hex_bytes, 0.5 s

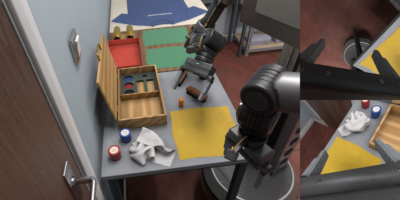R 102 575 694, -49 66 -57, -72 6 69, 110. L 220 603 385, 0 100 0, -46 0 89, 110. Camera 1553, -4 66 75, 100 6 0

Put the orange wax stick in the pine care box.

3E6AD86D85C647B9E10008007FF800800800800000
